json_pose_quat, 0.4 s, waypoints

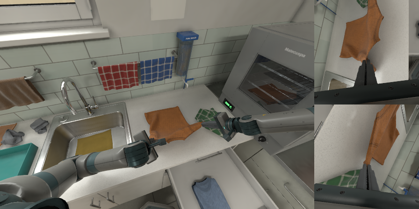R 614 -216 1010, 48 47 -74, 46 57 67, 2. L 455 81 1022, 62 -8 -78, -67 -58 -46, 2. Base. Head 8 45. Camera 136 10 1629, 70 10 -71, 14 -99 0
{"right": {"position": [0.614, -0.216, 1.010], "rotation": [0.156, 0.324, 0.873, 0.329], "gripper": 0.002}, "left": {"position": [0.455, 0.081, 1.022], "rotation": [0.116, -0.835, 0.442, -0.308], "gripper": 0.002}, "base": [0.000, 0.000, 0.000], "head": [0.139, 0.784]}

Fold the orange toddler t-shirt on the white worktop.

{"right": {"position": [0.576, -0.234, 0.984], "rotation": [0.145, 0.327, 0.882, 0.308], "gripper": 0.005}, "left": {"position": [0.412, 0.061, 0.990], "rotation": [0.108, -0.838, 0.447, -0.294], "gripper": 0.000}}
